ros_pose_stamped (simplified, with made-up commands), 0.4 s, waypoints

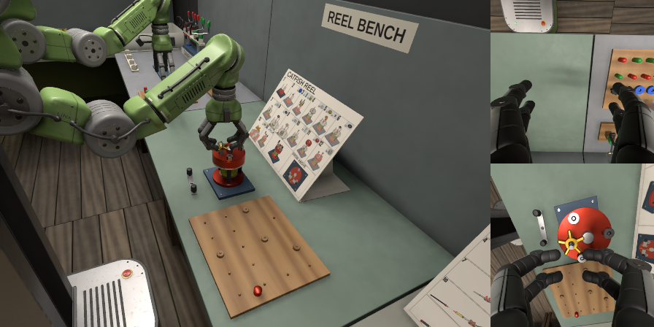R 492 -110 151, 0 0 -100, 98 -20 0, 29, tips 18 -23 131, 18 22 130, -18 22 131, -18 -22 131. L 447 396 203, 0 0 -100, 1 100 0, 125, tips 18 70 147, 18 -70 147, -18 -71 147, -18 71 147. Base. Camera 229 -758 588, 38 73 -57, 90 -43 6
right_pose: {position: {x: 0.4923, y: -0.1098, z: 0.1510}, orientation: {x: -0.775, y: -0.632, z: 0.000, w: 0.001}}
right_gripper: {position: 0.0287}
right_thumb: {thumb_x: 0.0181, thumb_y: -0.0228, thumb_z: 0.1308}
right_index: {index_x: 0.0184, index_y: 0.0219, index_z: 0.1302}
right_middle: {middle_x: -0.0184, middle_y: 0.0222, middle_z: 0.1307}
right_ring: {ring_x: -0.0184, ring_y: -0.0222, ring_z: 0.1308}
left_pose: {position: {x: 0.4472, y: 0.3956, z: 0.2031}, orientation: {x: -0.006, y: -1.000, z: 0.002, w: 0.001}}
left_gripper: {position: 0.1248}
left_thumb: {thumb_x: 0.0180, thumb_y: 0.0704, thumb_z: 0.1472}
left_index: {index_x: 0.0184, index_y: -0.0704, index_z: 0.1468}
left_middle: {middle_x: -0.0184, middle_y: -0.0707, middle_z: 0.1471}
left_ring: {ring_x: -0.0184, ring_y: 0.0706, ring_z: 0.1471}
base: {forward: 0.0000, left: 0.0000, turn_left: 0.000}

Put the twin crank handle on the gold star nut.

right_pose: {position: {x: 0.4864, y: -0.1632, z: 0.1938}, orientation: {x: -0.667, y: -0.745, z: 0.000, w: 0.001}}
right_gripper: {position: 0.0284}
right_thumb: {thumb_x: 0.0181, thumb_y: -0.0227, thumb_z: 0.1308}
right_index: {index_x: 0.0184, index_y: 0.0214, index_z: 0.1297}
right_middle: {middle_x: -0.0184, middle_y: 0.0214, middle_z: 0.1307}
right_ring: {ring_x: -0.0184, ring_y: -0.0215, ring_z: 0.1307}
left_pose: {position: {x: 0.4557, y: 0.3490, z: 0.2087}, orientation: {x: -0.092, y: -0.996, z: 0.002, w: 0.002}}
left_gripper: {position: 0.0927}
left_thumb: {thumb_x: 0.0181, thumb_y: 0.0566, thumb_z: 0.1470}
left_index: {index_x: 0.0184, index_y: -0.0498, index_z: 0.1467}
left_middle: {middle_x: -0.0184, middle_y: -0.0515, middle_z: 0.1470}
left_ring: {ring_x: -0.0184, ring_y: 0.0515, ring_z: 0.1470}
